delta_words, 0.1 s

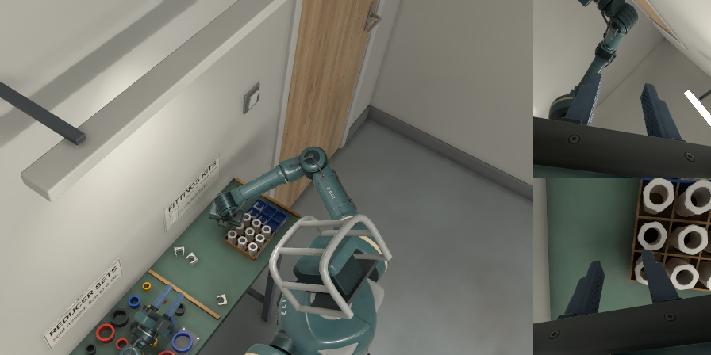R -5 1683 1116, 3 96 29, 96 5 -26, 43. L -148 1565 785, 53 -34 78, -56 -83 2, 45. Base. Camera 1764, 6 78 62, 100 -8 0

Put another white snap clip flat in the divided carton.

R left 50 down 1 near 23 tipaway 6 ccw 7 tipright 1 L right 0 B500500500
